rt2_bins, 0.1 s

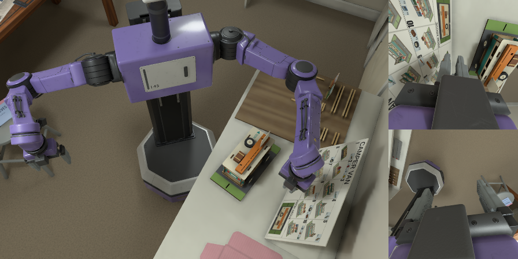R 329 -460 231, 0 0 -100, 0 -100 0, 94. L 607 299 220, 0 0 -100, -82 -57 0, 14. Base. Camera 918 -74 1298, -48 10 -87, 24 97 -3

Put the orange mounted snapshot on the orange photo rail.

0 128 128 128 128 128 128 0 124 131 127 128 128 128 194 128 128 128
